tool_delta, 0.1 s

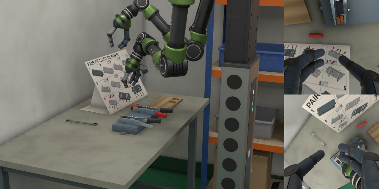R -125 382 2194, -26 97 1, 87 23 44, 27, tips 0 -23 146, 12 22 146, -12 21 146. L -64 578 2186, -17 92 36, -62 18 -76, 28, tips 0 23 145, 12 -22 146, -12 -22 147. Base. Camera 1549, 0 28 96, 100 0 0

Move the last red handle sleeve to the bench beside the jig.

R500500500500500500499t500500500i500500500m500499500 L497469541498521560501t500500500i500500500m500500499 B500500500
